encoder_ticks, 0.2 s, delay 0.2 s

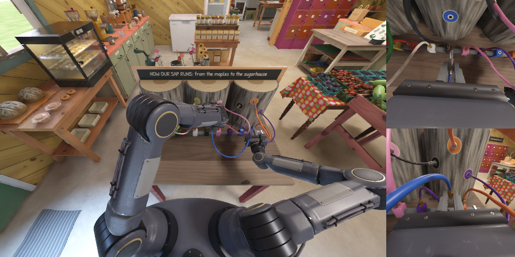R joints 70 63 47 117 -30 -57 120, 560 -368 156, 99 -11 -9, -9 -98 18, 12. L joints -45 54 -7 82 -45 41 69, 546 -109 203, 50 -1 -87, -1 -100 0, 14. Torso joints 563. Base. Head 0 50. Camera 50 -3 772, 64 0 -77, 0 -100 0
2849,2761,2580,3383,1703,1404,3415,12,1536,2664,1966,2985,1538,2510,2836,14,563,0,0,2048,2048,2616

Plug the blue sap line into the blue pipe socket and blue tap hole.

2755,2772,2563,3286,1831,1466,3367,0,1579,2720,1976,2885,1549,2529,2778,0,563,0,0,2048,2048,2616
